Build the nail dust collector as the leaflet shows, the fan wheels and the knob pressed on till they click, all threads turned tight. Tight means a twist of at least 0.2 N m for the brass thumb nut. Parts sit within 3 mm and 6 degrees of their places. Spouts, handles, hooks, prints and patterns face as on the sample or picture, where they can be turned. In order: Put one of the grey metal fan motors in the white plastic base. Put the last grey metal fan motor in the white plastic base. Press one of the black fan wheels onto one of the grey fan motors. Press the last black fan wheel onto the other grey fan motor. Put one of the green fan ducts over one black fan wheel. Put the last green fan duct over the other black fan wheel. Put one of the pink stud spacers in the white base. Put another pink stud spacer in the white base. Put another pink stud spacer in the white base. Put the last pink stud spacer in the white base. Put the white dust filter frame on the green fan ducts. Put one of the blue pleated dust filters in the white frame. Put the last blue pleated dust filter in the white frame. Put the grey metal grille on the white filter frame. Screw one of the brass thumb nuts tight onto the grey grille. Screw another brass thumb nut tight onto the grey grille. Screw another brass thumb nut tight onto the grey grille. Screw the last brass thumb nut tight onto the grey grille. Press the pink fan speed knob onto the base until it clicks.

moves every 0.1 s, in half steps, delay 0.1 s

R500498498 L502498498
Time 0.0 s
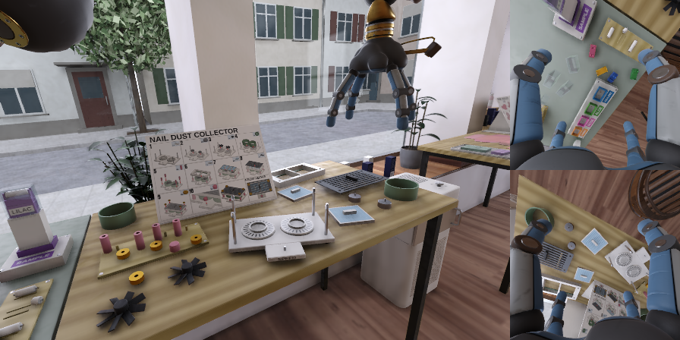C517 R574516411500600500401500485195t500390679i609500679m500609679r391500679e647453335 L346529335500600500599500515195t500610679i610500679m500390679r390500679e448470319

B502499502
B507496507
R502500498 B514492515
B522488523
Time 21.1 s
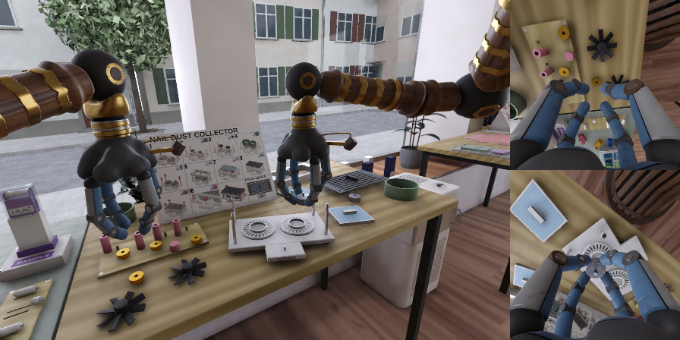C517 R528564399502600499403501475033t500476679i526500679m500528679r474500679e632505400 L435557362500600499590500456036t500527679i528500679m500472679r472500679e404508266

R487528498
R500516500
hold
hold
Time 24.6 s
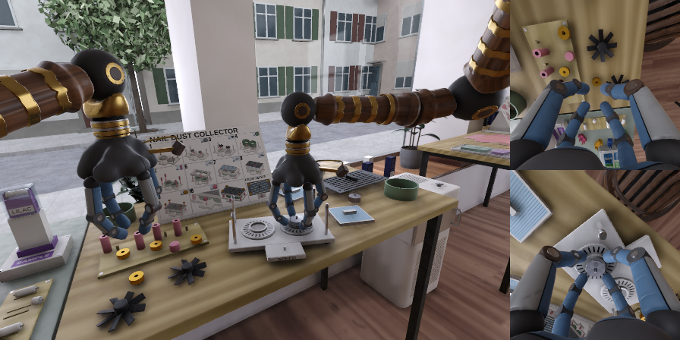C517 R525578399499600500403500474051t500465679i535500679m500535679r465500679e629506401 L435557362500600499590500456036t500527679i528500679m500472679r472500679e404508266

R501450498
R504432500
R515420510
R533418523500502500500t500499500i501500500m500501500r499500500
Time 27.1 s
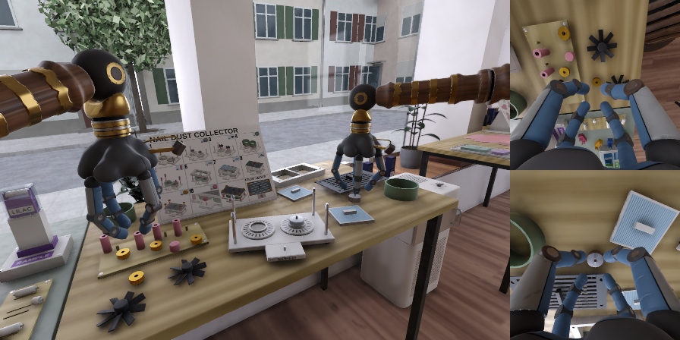C517 R582576443500600499406500535052t500464679i536500679m500535679r464500679e666493383 L435557363500600499590500456036t500527679i528500679m500472679r472500679e404508266

hold
hold
hold
R501510498
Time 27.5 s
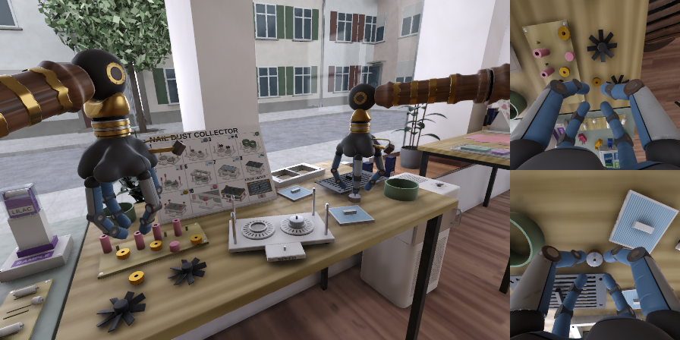C517 R581576443500600499406500535052t500464679i536500679m500535679r464500679e666493383 L435557363500600499590500456036t500527679i528500679m500472679r472500679e404508266

R501524498
R499534497
R499538497t500503500i497500500m500498500r504500500
R500530496t500505500i495500500m500495500r506500500
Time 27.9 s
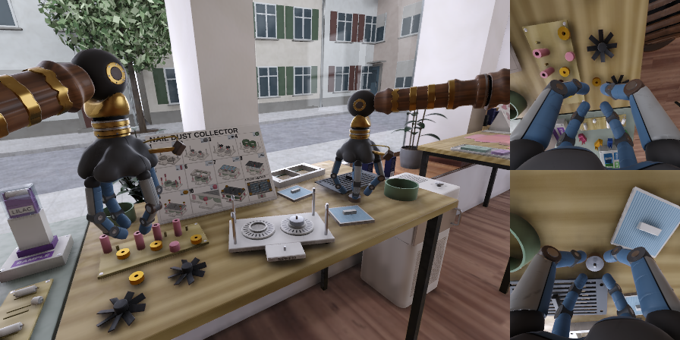C517 R581582443500600499406500535051t500464679i535500679m500535679r464500679e665495382 L435557363500600499590500456036t500527679i528500679m500472679r472500679e404508266

R502518496503500499500i495500500
R501508498t500505500i495500500m500495500r506500500
Rt500505500i495500500m500495500r506500500
Rt500505500i495500500m500495500r506500500
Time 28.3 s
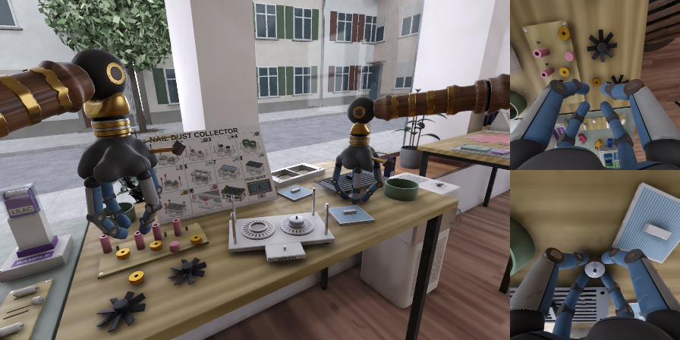C517 R582586443500600500406500535040t500471679i530500679m500530679r471500679e664497381 L435557363500600499590500456036t500527679i528500679m500472679r472500679e404508266

Rt500505500i494500500m500495500r506500499
Rt500502499i497500498m500497499r504500498
Rt500505497i492500495m500493496r509500495
Rt500508495i487500493m500488493r514500493
Rt500509495i486500493m500487493r515500492
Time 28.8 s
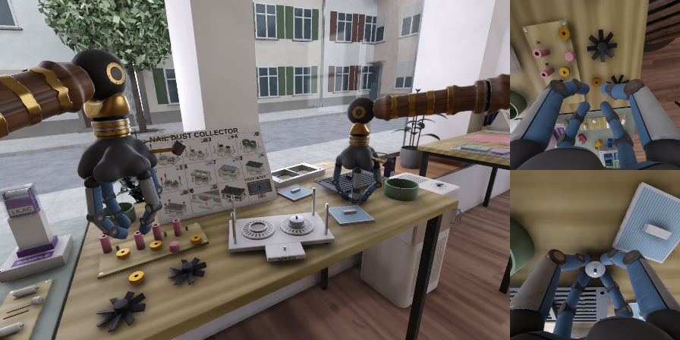C517 R581586443500600500406500535034t500474679i527500679m500527679r474500679e664497381 L435557363500600499590500456036t500527679i528500679m500472679r472500679e404508266

R499496497t500508496r514500493
R499486497
R497474496
R485458495e498486517
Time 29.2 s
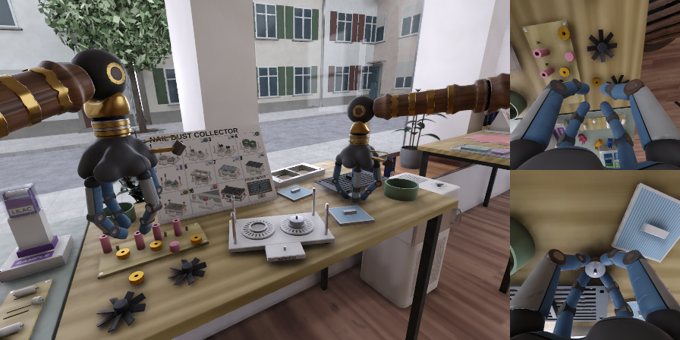C517 R581584443500600500406500535033t500474678i527500678m500527678r474500679e664496381 L435557363500600499590500456036t500527679i528500679m500472679r472500679e404508266

R465450489e489488526
R435458483e469502536
R408474474e449516544
R398482472
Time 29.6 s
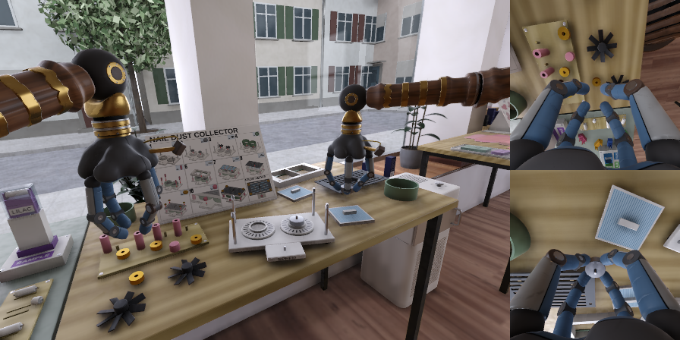C517 R574576441500600500406500535033t500474678i527500678m500527678r474500679e661495386 L436557363500600499590500456036t500527679i528500679m500472679r472500679e404508266

R396486471
R399486465
R401484460
R403482452
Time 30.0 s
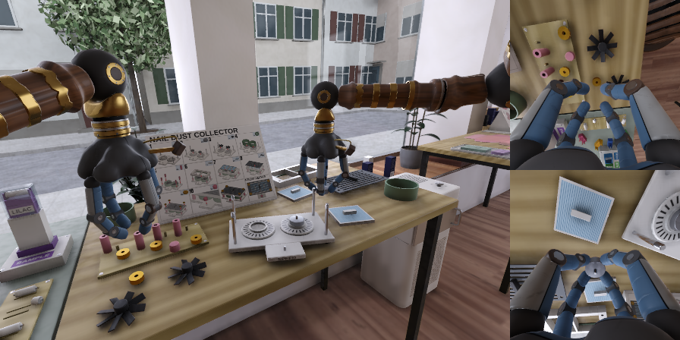C517 R548573434501600500406501535033t500474678i527500678m500527678r474500679e647500395 L435557363500600499590500456036t500527679i528500679m500472679r472500679e404508266

R407482449e429518530
R409484446e427518526
R409486444e424520523
R413492437499500502500e423522515
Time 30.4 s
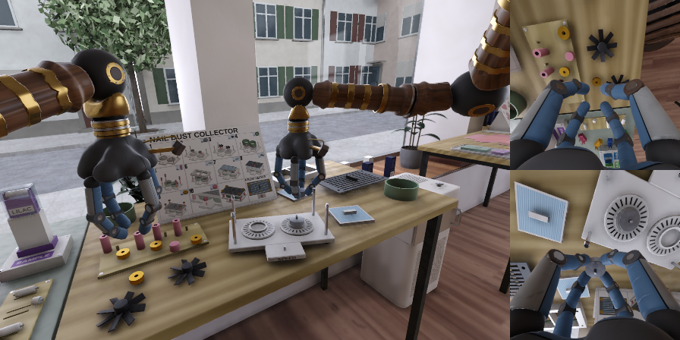C517 R528569423501600500406501535033t500474678i527500678m500527678r474500679e631504401 L435557362500600499590500456036t500527679i528500679m500472679r472500679e404508266

R417496432
R422500428
R427504426
R434504431
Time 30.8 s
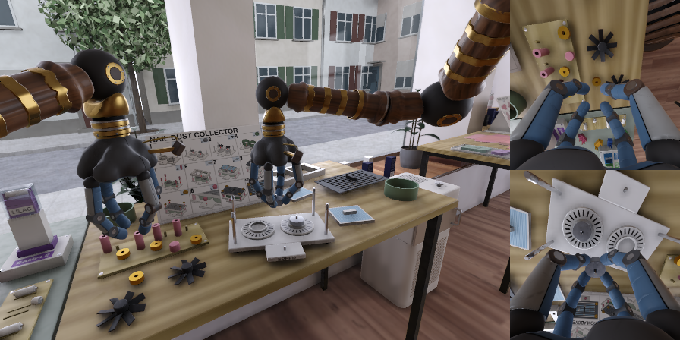C517 R510569408501600500406501535033t500474678i527500678m500527678r474500679e615510403 L435557362500600499590500456036t500527679i528500679m500472679r472500679e404508266

R443502440
R461502458e457508501
R478500476
R492500489
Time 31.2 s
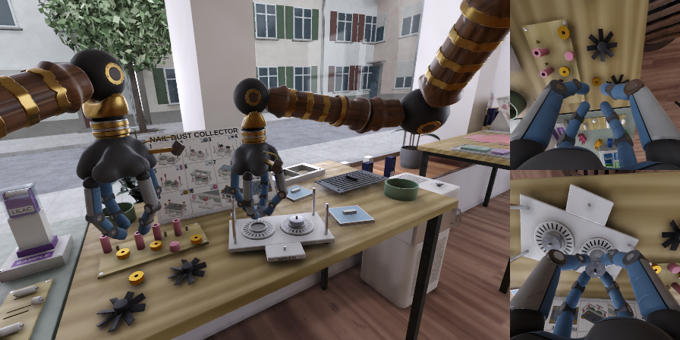C517 R499570398501600500406501535033t500474678i527500678m500527678r474500679e602513402 L435557362500600499590500456036t500527679i528500679m500472679r472500679e404508266

hold
hold
hold
hold
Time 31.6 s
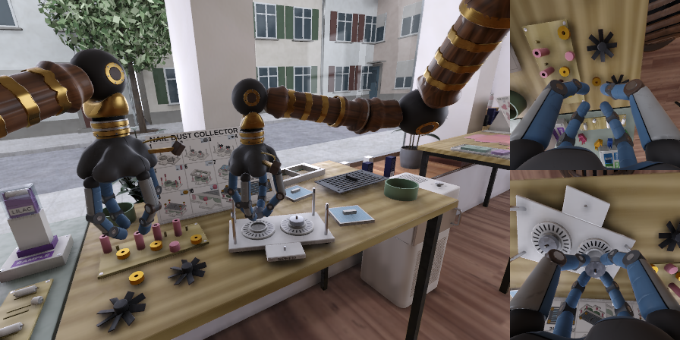C517 R498570396500600500406500535033t500474678i527500678m500527678r474500679e600514402 L435557362500600499590500456036t500527679i528500679m500472679r472500679e404508266

hold
R504498500
hold
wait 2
R502514501
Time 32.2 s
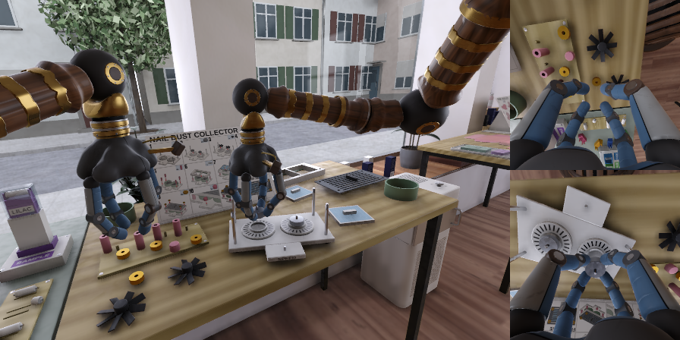C517 R498570396500600500406500535033t500474678i527500678m500527678r474500679e601514402 L435557362500600499590500456036t500527679i528500679m500472679r472500679e404508266

R502526501
R503530499503500499500
R504528497
R503522499500500500500
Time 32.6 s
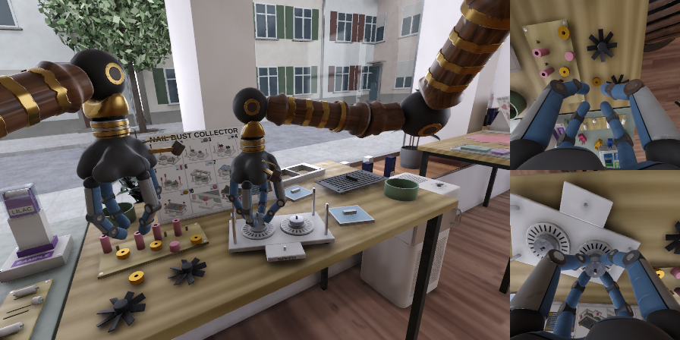C517 R498576397501600501406500535033t500474678i527500678m500527678r474500679e601515401 L435557362500600499590500456036t500527679i528500679m500472679r472500679e404508266

R503514499
R503506499
hold
hold
R503498499
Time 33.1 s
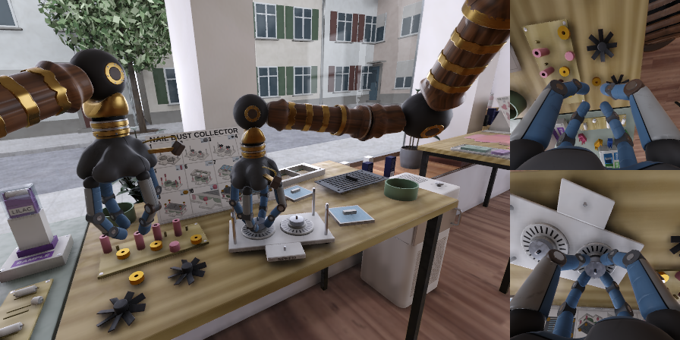C517 R498578397501600500406501535033t500474678i527500678m500527678r474500679e602516400 L435557362500600499590500456036t500527679i528500679m500472679r472500679e404508266

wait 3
R501500498t500505498i492500497m500493497r508500497
R501502498t500501500i499500500m500499500r501500500
Rt500499500i501500500m500501500r499500500
Rt500499499i502500500m500502500r499500499
Rt500498499i503500500m500502500r499500499
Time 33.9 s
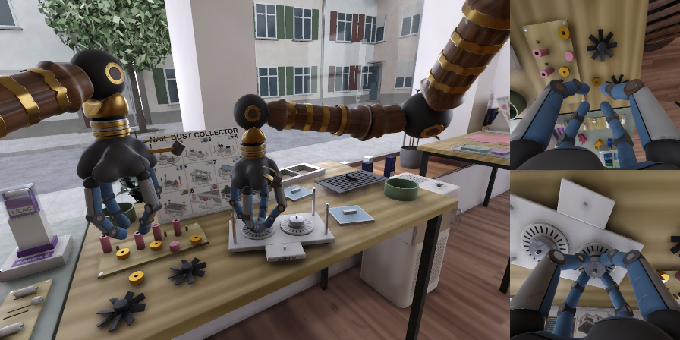C517 R498578397501600500406500535035t500473679i527500678m500527678r473500680e602516400 L435557362500600499590500456036t500527679i528500679m500472679r472500679e404508266

Rt500498499i504500500m500502499r498500499
Rt500494500i508500501m500505500r493500499
Rt500495501i507500501r493500500
Rt500496501i504500501m500504501
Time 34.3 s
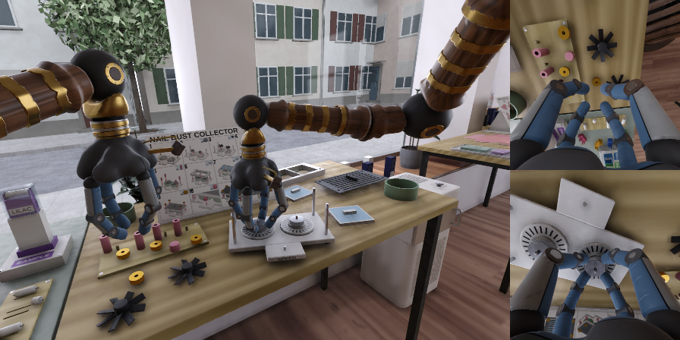C517 R498579397501600500406501535040t500471678i530500678m500530678r471500679e602516400 L435557362500600499590500456036t500527679i528500679m500472679r472500679e404508266

R503496499r498500501
R503486499
R503472499 L504500500
R504454500 L515506501e488486507
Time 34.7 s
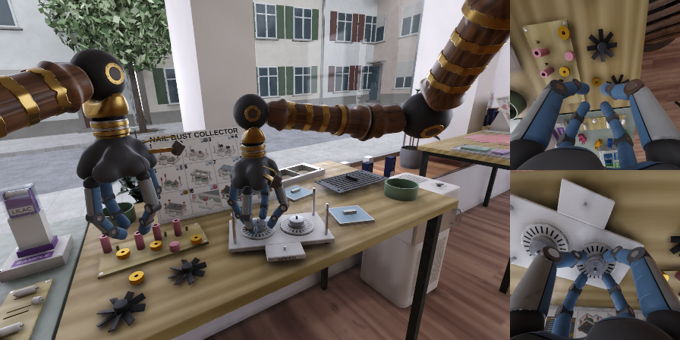C517 R498578397501600500406501535049t500466679i535500679m500534679r465500679e602515400 L435557362500600499590500456036t500527679i528500679m500472679r472500679e404508266

R515440505e505464538 L529514501e475472514
R542438519500498500500e535440555 L544524502e471466523
R570446530e565424559 L561534503e488486528
R590458535e585436535 L572540504e513514529
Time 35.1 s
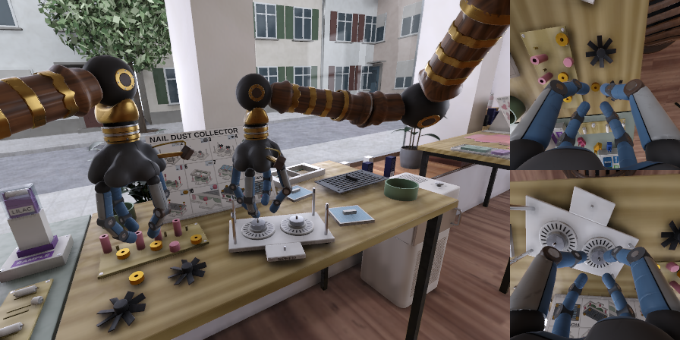C517 R502566398501600501406500534049t500466679i535500679m500534679r465500679e605508407 L440560363500600499590500456036t500527679i528500679m500472679r472500679e400503269

R598470537498498499500e597458508 L572544504e528530525
R599476538e598468491 L559544502e527528518
R599480540498498499500e597468484 L539540502502498501500e521520512
R599486538e596468478 L520530501
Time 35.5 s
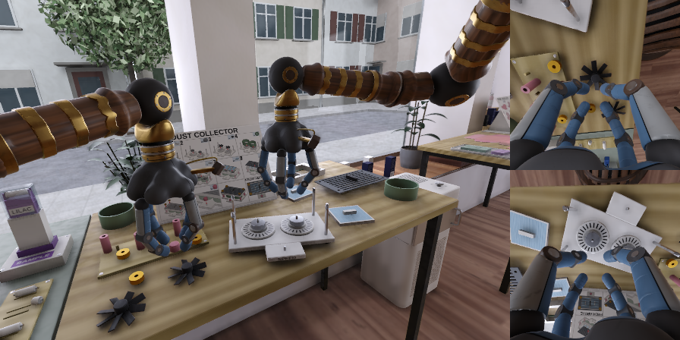C517 R522559407500600501406500533049t500466679i535500679m500534679r465500679e625497410 L455570364500600499590500456036t500527679i528500679m500472679r472500679e404507274

R599492540501498498500e591466474 L507518499
R597498539e587466469 L501508498
R597502539498498499500 L499502497
R598508537498498499500
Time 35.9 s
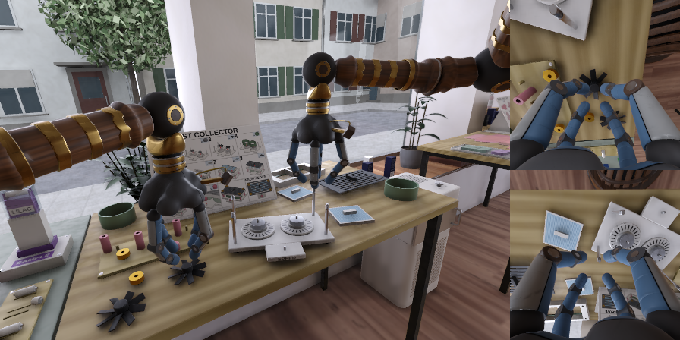C517 R543557416500600501405500532049t500466679i535500679m500534679r465500679e647490404 L457575364499600499590500457036t500527679i528500679m500472679r472500679e406509274

R598510537
R597512539501498498500
R597512539
R597510539
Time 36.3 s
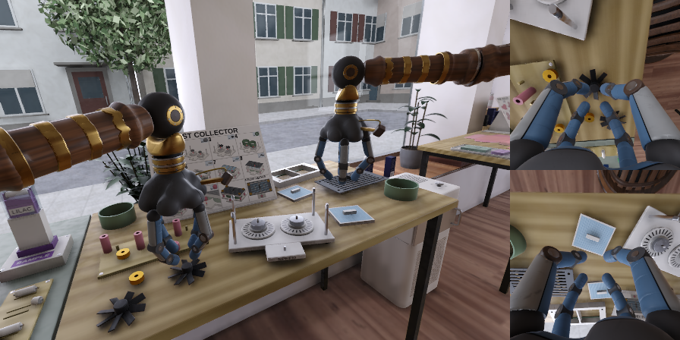C517 R565559425500600500405500530049t500466679i535500679m500534679r465500679e664483393 L457575364499600500590500457036t500527679i528500679m500472679r472500679e406509274

R595510538500498500500
R597512539
R596512536e540468464
R596510536500498500500
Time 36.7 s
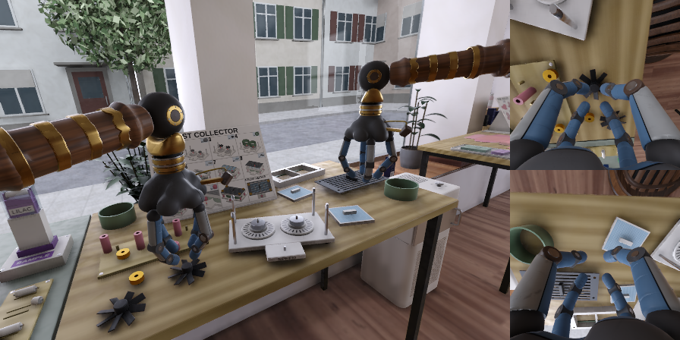C517 R586562434500600500404500529049t500466679i535500679m500534679r465500679e676477383 L457575364499600500590500457036t500527679i528500679m500472679r472500679e406509274

R595510538
R595510538
R593510537501498498500
R584508533
